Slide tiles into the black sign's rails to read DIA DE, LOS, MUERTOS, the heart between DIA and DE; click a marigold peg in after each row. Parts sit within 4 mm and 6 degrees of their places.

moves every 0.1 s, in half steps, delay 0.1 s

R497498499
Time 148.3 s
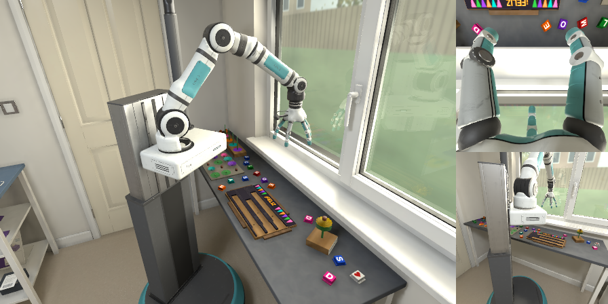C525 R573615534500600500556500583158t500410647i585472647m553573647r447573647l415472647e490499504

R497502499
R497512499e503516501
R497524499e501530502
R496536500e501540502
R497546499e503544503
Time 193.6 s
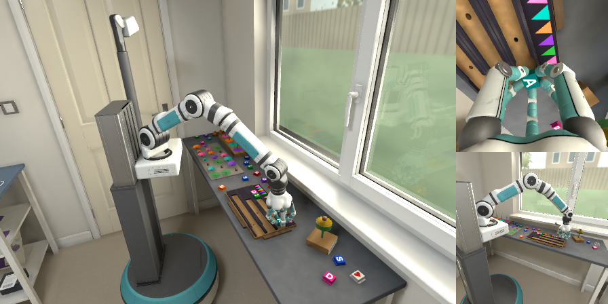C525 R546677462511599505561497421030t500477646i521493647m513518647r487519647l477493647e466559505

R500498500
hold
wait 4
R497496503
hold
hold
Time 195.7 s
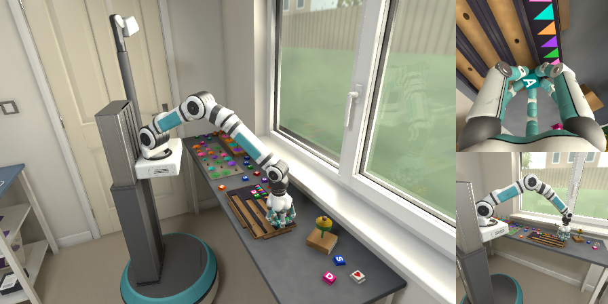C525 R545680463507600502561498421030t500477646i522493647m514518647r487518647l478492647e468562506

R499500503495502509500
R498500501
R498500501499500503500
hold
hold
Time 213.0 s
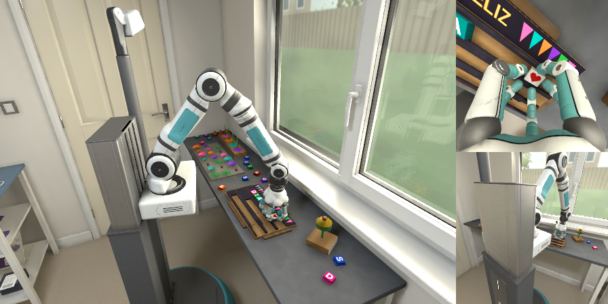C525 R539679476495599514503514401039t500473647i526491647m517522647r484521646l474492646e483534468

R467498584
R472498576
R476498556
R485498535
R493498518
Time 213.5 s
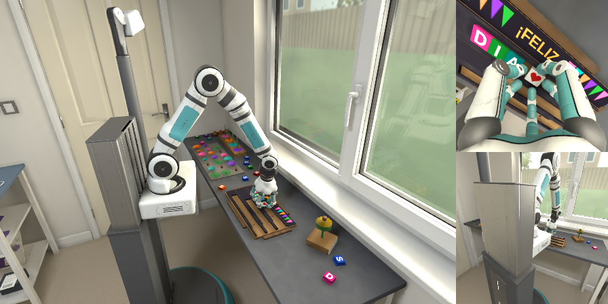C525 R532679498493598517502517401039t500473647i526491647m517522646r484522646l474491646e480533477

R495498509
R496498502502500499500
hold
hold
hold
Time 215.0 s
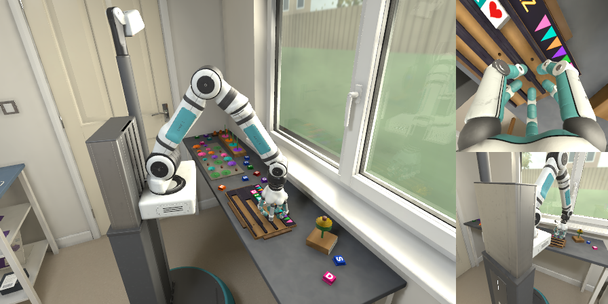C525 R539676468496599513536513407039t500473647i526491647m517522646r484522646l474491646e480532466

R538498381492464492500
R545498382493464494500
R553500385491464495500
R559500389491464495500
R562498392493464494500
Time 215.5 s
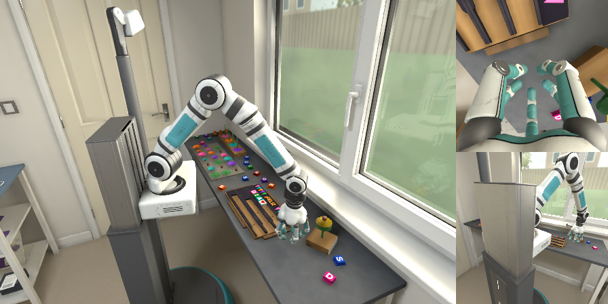C525 R552676435498600506565506424039t500473647i526491647m517522646r484522646l474491646e485538453

R567498392494466496500
R567498394492470497500
R565500398494476496500
R555506411497486497500
R541510430
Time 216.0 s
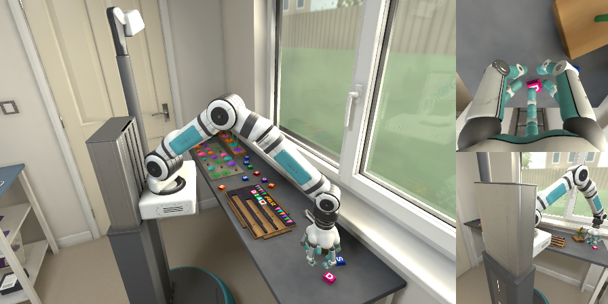C525 R570676406500600501584501445039t500473647i526491647m517522646r484522646l474491646e494551441

R524512459
R510510483
hold
R498500501
hold
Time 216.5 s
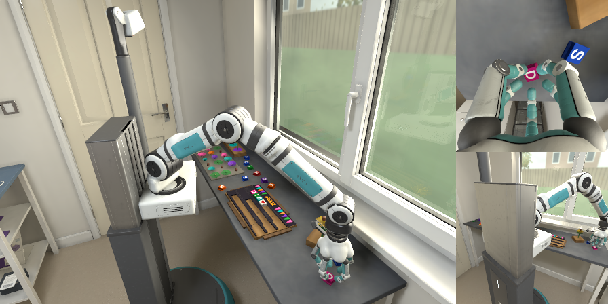C525 R575679398500600500584500446039t500473647i526491647m517522646r484522646l474491646e499560435

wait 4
R499496503
hold
hold
hold
R498504501500498500500
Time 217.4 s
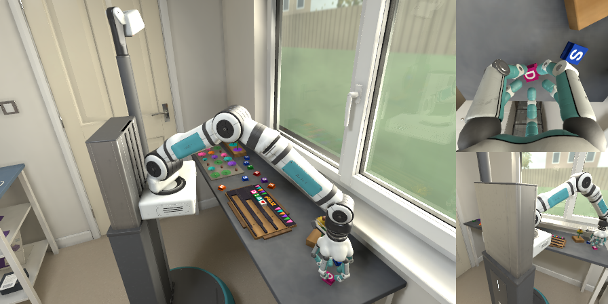C525 R575679398500600500584500446039t500473647i526491647m517522646r484522646l474491646e498559435

R498510501
R498518501
R498522501500498500500
R498520501
R498512501
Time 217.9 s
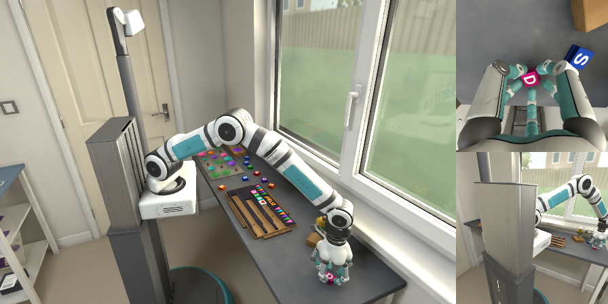C525 R575684398500600500585500447039t500473647i526491647m517522646r484522646l474491646e500561435

hold
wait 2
R497500499t500504500i496502499m498498500r502498500l503501500
Rt500505500i494502499m497497500r503497500l504502500
R498500501t500505500i495502500m497497500r503497500l504502500
Rt500505500i496501500m497496500r503496500l505502500
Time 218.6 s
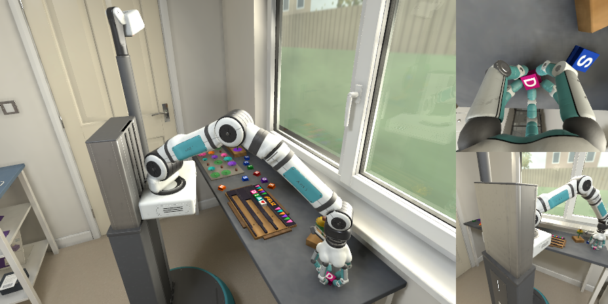C525 R574685398500600500585500447034t500476647i523493646m515521646r485521646l476492647e500563435

Rt500500499i499500500r499500500l505501500
R498496501t500502499i498500499m499499499r501498499l502500499
R498488501t500506497i493502497m497495497r504494497l506502497
R495474504t500509496i489504494m494492494r507490494l510503494
R482458519499504498500r507490495
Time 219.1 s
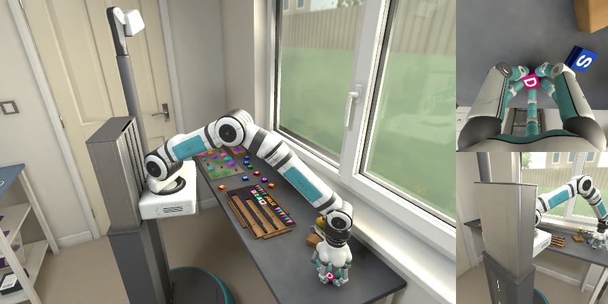C525 R574684398500600500585500447031t500478647i521493647m514519647r486520647l478493647e500562435

R467450539501510497500t500507497i488503495m495495497
R445464565502514495500i489502495m496498499r505490495l511503494
R429484588502518495500i493499497m496499499l512503494
R424494601504522494500
R428498605504524494500
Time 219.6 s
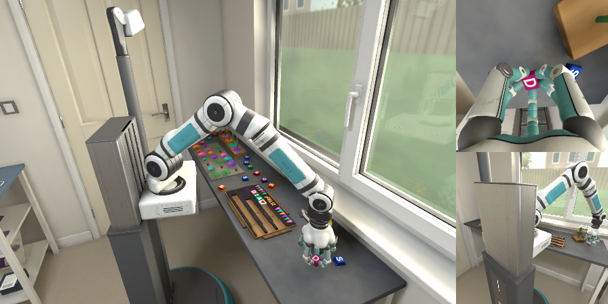C525 R564675412504600501579498439027t500479646i519496645m513515644r487520647l477493647e491546442

R439500611504522494500i493498497m495500499r505489495
R451498617506522493500
R463498621507518495500
R472500621506514498500i493497498m495500499r504489495l511504495
R479504607504508498500
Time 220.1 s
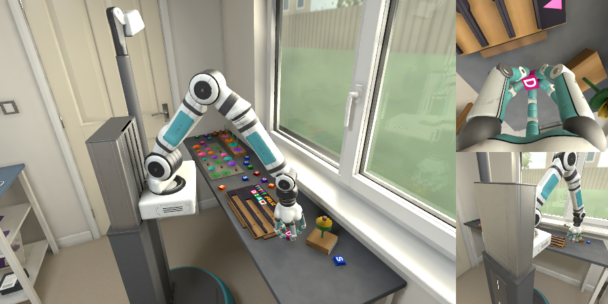C525 R549675443511599503564495424027t500479646i519496645m512516645r487520647l477493647e480533457

R485506585502504499500
R490506552i493497498m495501500l512504494
R496506521
R497504503
hold
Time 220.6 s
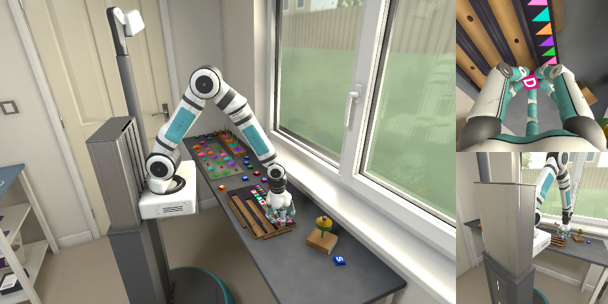C525 R546677463511599503561496421028t500479647i519495646m512516645r486520647l477493647e480532465

Rt500508497i493496498m495501499l512505494
R499498498
hold
hold
hold
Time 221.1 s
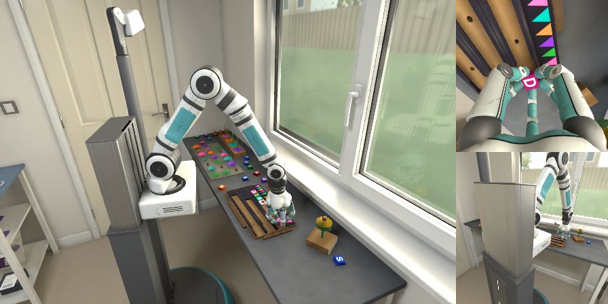C525 R546677463511599504561496421028t500479647i519495646m512516645r486520647l477493647e480532465

R498500496
hold
R499498498
hold
Ri494496497m496501499r504488494l512505493
R499502498503498501500
R499508498504498505500
R500510500505498507500
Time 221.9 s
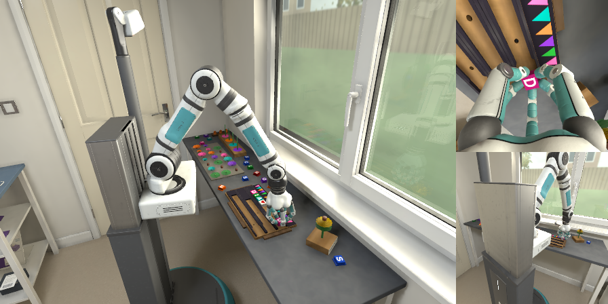C525 R546678463511599505562497421028t500479647i519495646m512516645r486520646l477493647e480532465

R500510500
R499506498
R495504498499500503500
R495502498497500508500
R497502499495500513500
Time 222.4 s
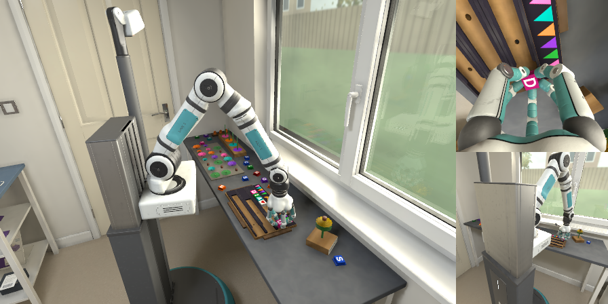C525 R546680463507600506562501422028t500479647i519494646m512516645r486520646l477493647e483534464

R500502500495500513500
R500502500496500511500
R500500500497500508500
R499500498
hold
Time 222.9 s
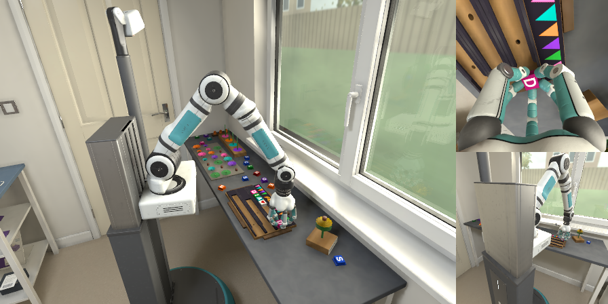C525 R546681463497600502562504421028t500479647i519494646m512517645r486520646l478493646e486537465

hold
Rt499506497i496498499m498500500r503491496l509504496
R498500501t500502499i499499500m499500500r501497499l503501499
Rt500499500i501500500m500501500r499500500l499500500
hold
Rt500499500i501499500m501501500r500500499
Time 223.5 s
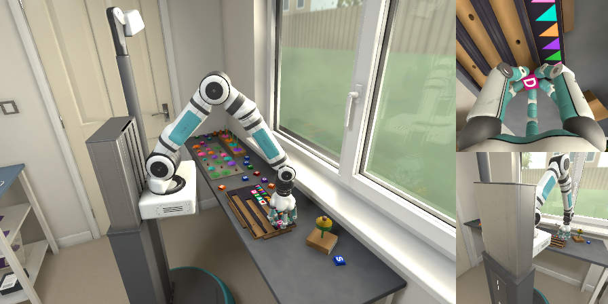C525 R546681463496600502562504422029t500478647i519494646m512517645r486521647l477493646e487537465

R496498502502500499500t500499500i502499500m501502500r500501500l499500500
R494498507504500500500t500497500i504498501m502504501r498502500l497499500
R489494524512500502500t500496499i505497500m503505500r497503499l496498499
R482492545519500503500t500497500i503498500m503504500r498502500
R474490566519500505500t500498500m502502500l499499500
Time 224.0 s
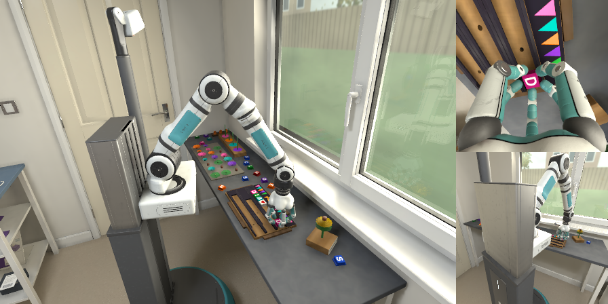C525 R544680467496600508562509422037t500474647i524492646m514521645r484523646l474492646e486537465

R468492582517500504500i501500500m501500501r501499500l501500501
R466496587i501500501r501498500
R470498581
R476498561
R482498538i501500500
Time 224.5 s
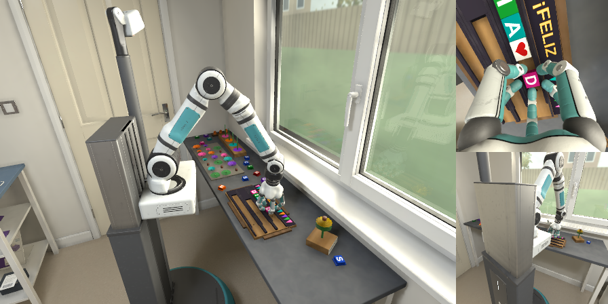C525 R536679489494598517562517423039t500473647i526492647m516522646r484522646l474492646e483534473

R491498519
R495498509m500500501
hold
hold
R499498498
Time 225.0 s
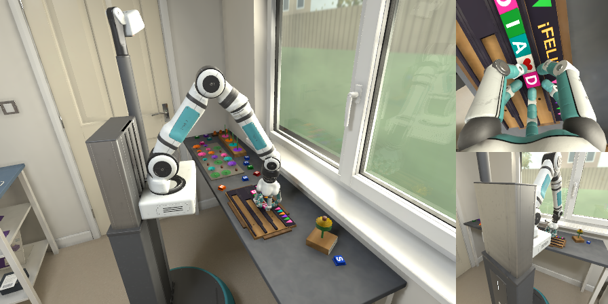C525 R535679494494598517562518423039t500473647i526492647m516522647r484522646l474492646e482533475

hold
hold
R497492499
R494486502500498500500
R479482518499492498500
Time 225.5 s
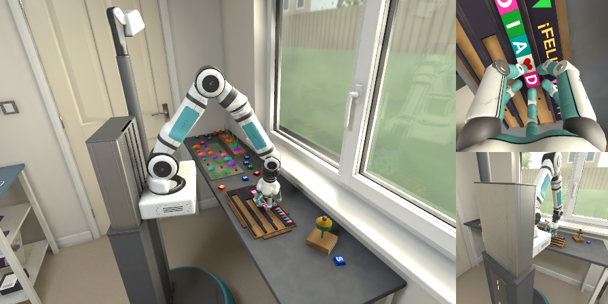C525 R534678494494598517562518423039t500473647i526492647m516522647r484522646l474492646e481533475

R461484535498484494500
R436490558495476493500
R414496579492468492500
R406498589490462491500
R404498590491462493500
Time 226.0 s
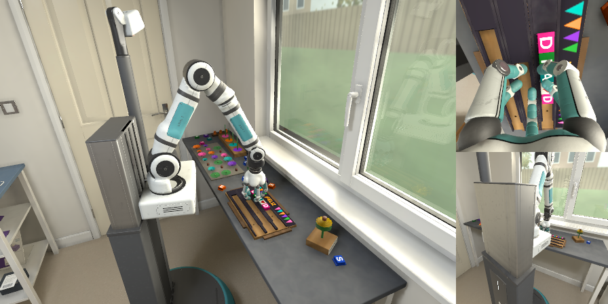C525 R519676509496599511578510438039t500473647i526492647m516522647r484522646l474492646e471528482

R404498590491462495500
R402498591493462494500
R402498591494466496500
R406500589495474498500
R418504577496484500500
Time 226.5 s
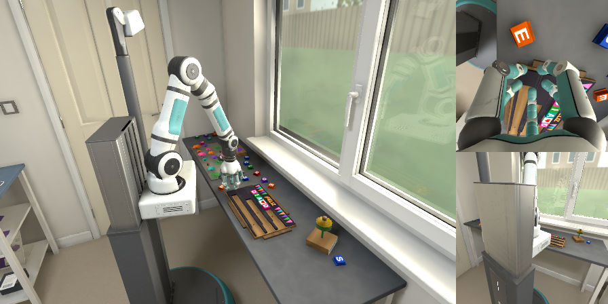C525 R492676535500600501595501468039t500473647i526492647m516522647r484522646l474492646e458525495

R433510562498492501500
R460514537
R483512516
R495506504
hold
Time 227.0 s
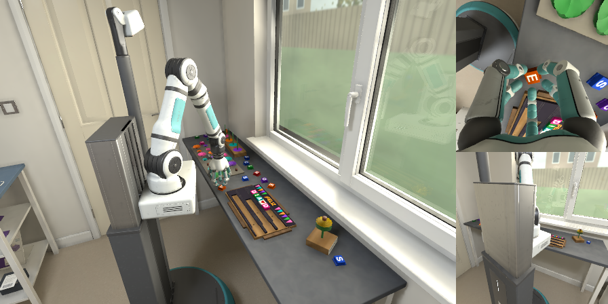C525 R480679546500600499596500473039t500473647i526492647m516522647r484522646l474492646e453527504

hold
hold
hold
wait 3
R504500494500502500500
R509504492500506500500
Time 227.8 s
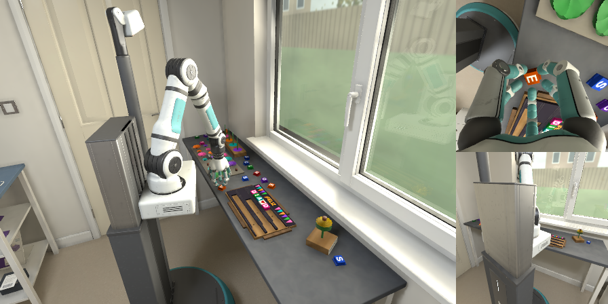C525 R480679547500600500596500473039t500473647i526492647m516522647r484522646l474492646e453528504

R509516492
R506526493502504499500
R502524495
R499514498
R499506498
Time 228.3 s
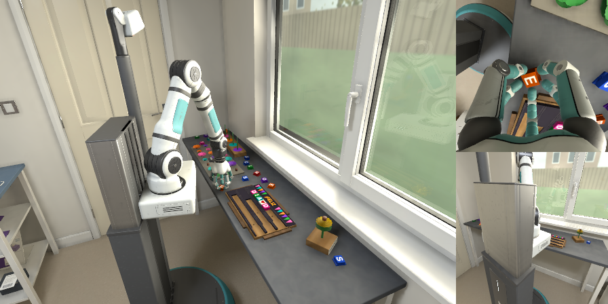C525 R482684545500600500595500469039t500473647i526492647m516522647r484522646l474492646e456530507

hold
hold
hold
R499500498t500504499i497501500m497496499r502497500l503501500
Rt500506499i495501500m496495499r503496500l504501500
R499500498t500506500l504501500
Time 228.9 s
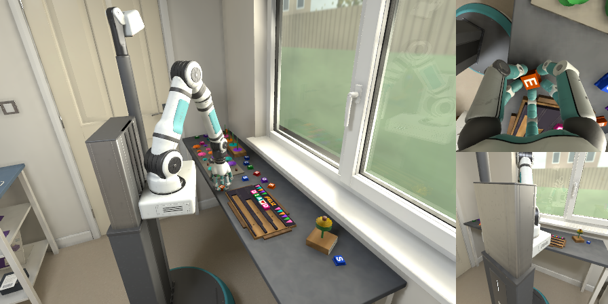C525 R482685545500600500595500469035t500475647i525492647m515520647r485521647l475492646e457530508

Rt500502500i495501500m498497500r503496500l504501500
Ri498501500m500499500r501499500l501500500
R499498498t500504498i496501498m497495498r503495498l505502498
R499488498t500508496i491503495m494492495r506491495l509503495
R502472495m493491494r506491494l510503495
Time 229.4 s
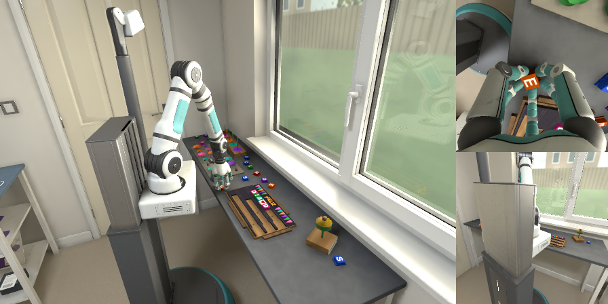C525 R482685545500600500595500469030t500477647i521493647m514518647r486519647l477493647e457531508

R515454478499504498500
R531444456499510498500
R552456429501516497500
R569478409502522495500i491503495
R577494397502526495500
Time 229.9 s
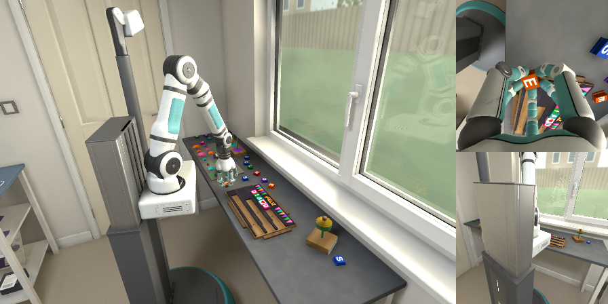C525 R491674534502600501592499460029t500477646i521493647m513518647r487519646l477492647e454524495

R581498395502526495500
R580500393500524496500
R580500393502526495500
R581500395502526495500
R581500395502526495500
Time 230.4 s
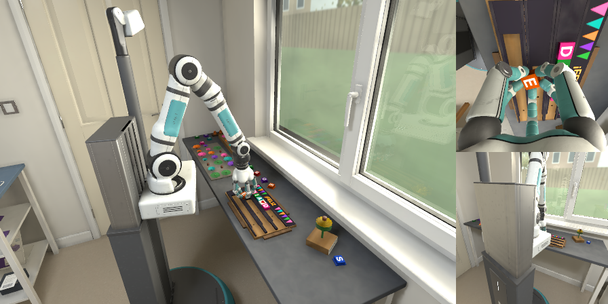C525 R513673505506600503579497439029t500477646i521493646m513518647r487519646l477492647e460523483

R580500393502526495500
R582500392502524495500
R580500393500522496500
R579500396500518496500
R569508409500512496500
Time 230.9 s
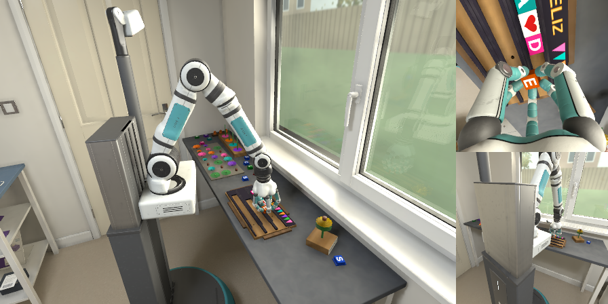C525 R535673476510599504564497423029t500477646i521493646m513518647r487519646l477492647e470526472

R557516425
R535518454
R515516478
hold
hold
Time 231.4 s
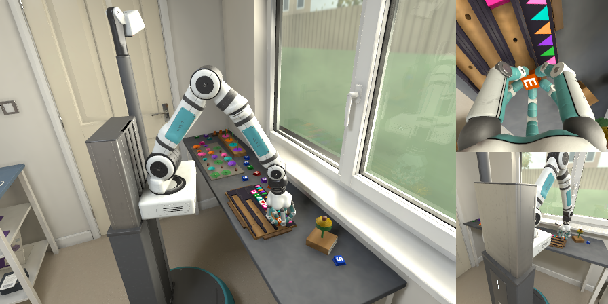C525 R546677462512599504561496421029t500477646i521493646m513518647r487519646l477492647e480532465

R498500501
hold
hold
hold
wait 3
R497504499496502500500
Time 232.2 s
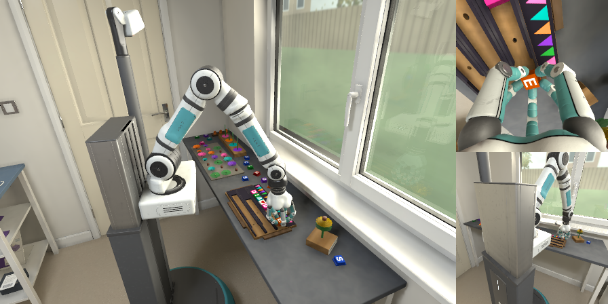C525 R546678462512599504561496421029t500477646i521493646m513518647r487519646l477492647e480532465

R496508502492502497500
R496510502
R498508501497500499500
R497504499499500503500
R497502497498500505500
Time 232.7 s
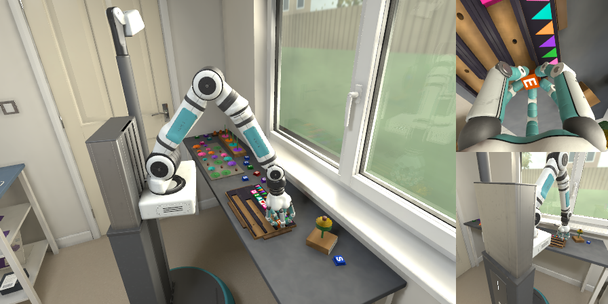C525 R546680463513599499560492420029t500477646i521493646m513518647r487519646l477492647e481533466

R497500497496500511500
R499502498495500513500
R502504499497500512500
R500502500497500508500
R500502500497500503500
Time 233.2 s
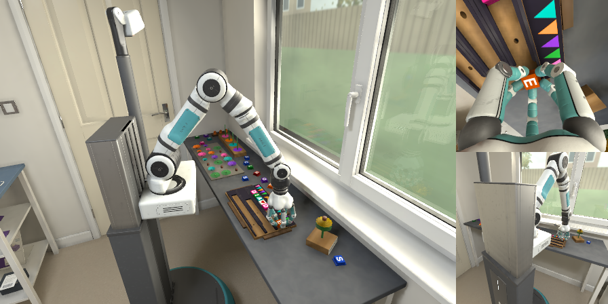C525 R546681463503600496561495421029t500477646i522493646m513518647r487519646l477492646e484535467

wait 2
R497500499m494491495
R498500501t500504498i494502497m496494497r503494497l507503497
Rt500499499i500500499m500500499r499499499l501501499
Rt500495500i504498500m503503500r497503500l497499500
R498498501503500501500i505498500m503504500
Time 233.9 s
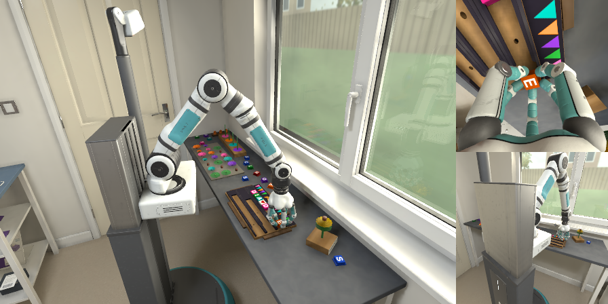C525 R546681463502600495561495421031t500476646i522493646m513519646r487520646l477492646e485535467

R496498502t500496501i505498501r497503501l496499501
R493496509513500505500t500499500
R489492524526500509500r499500500l499500500
R483492547528500510500
R476492565526500509500i499500500
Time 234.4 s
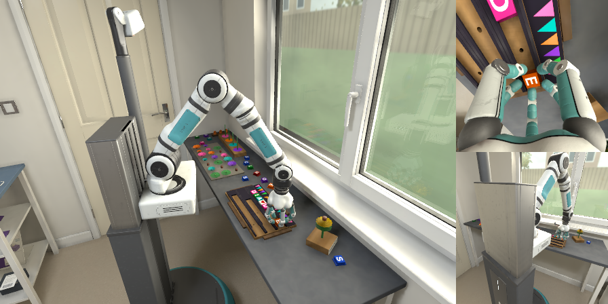C525 R544680467497600508561508421039t500473646i527491646m516522647r484523647l474492647e485536466

R472494571518500505500
R474496566
R480498548
R487500530
R494500516
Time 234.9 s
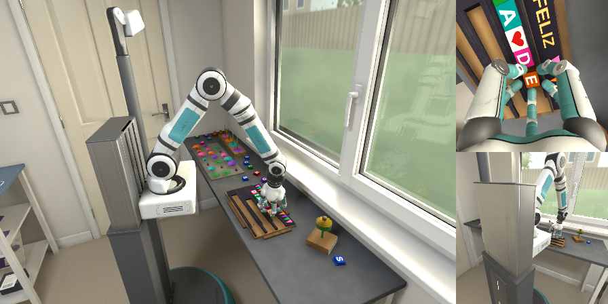C525 R538679484494598518560518422039t500473646i526491646m516522647r484522646l474492646e483534471

R496498506
R496498502
hold
hold
hold
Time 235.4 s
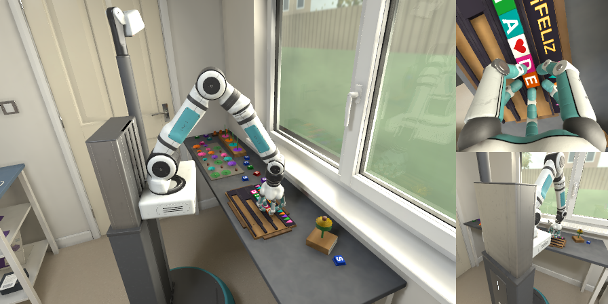C525 R537679486494598518560518422039t500473646i526491646m516522647r484522646l474492646e483534472

R499486498497494499500
R499472498496482495500
R497464499489460490500
R496464502483442486500
R499476503482442488500
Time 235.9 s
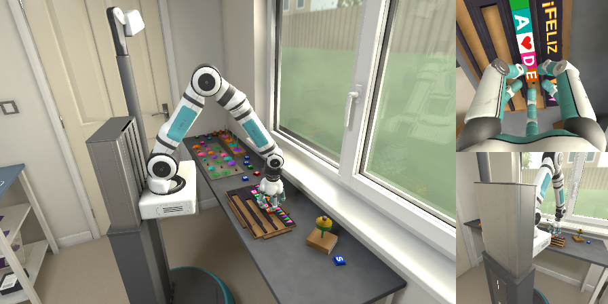C525 R537674486496599510577510436039t500473646i526491646m516522647r484522646l474492646e479531473

R498490501483452492500
R499498498489472496500
R499500498497490499500
hold
hold
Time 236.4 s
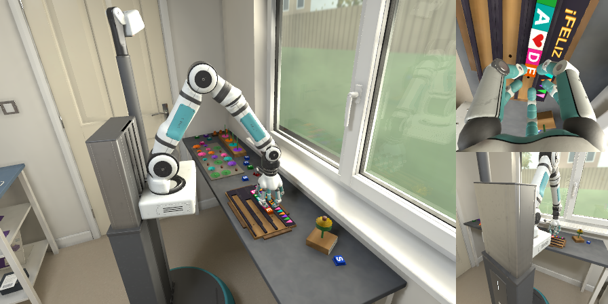C525 R538672486500600500592501461039t500473646i526491646m516522647r484522646l474492646e475529476

hold
B500502500
B500508500
R497498499 B500516500
B499524500
B499532500
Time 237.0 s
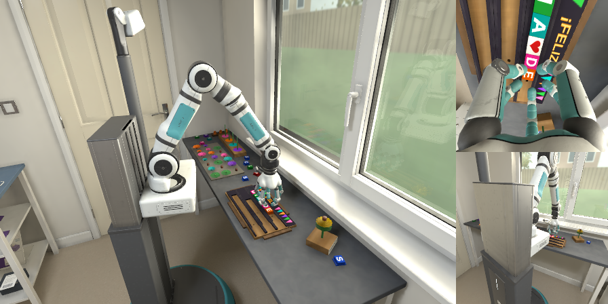C525 R537672490499600501592501461039t500473646i526491646m516522647r484522646l474492646e475529479

B499540500
B499546500
B499551500
B498555500
B498559500
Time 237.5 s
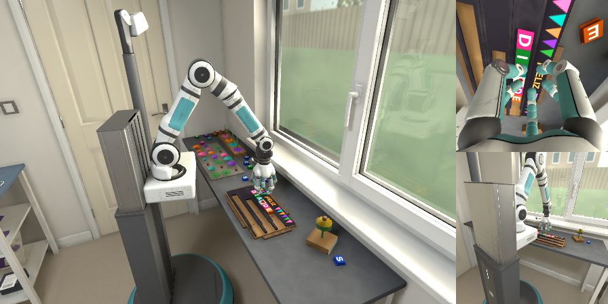C525 R534672515499600500592501461039t500473646i526491646m516522647r484522646l474492646e472529502

B498562500
B499564500
B499564500
B498564500
B498562500
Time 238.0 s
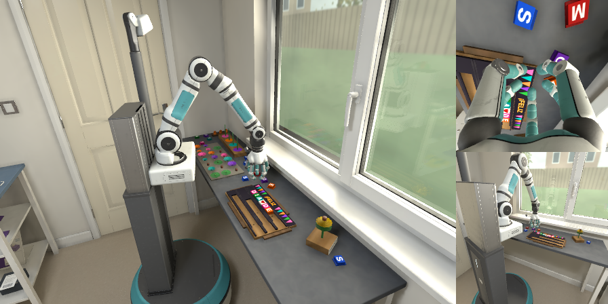C525 R530672550499600500592501461039t500473646i526491646m516522647r484522646l474492646e468529536

B498559500
B499555501
B499550500
B499545500
B499539500
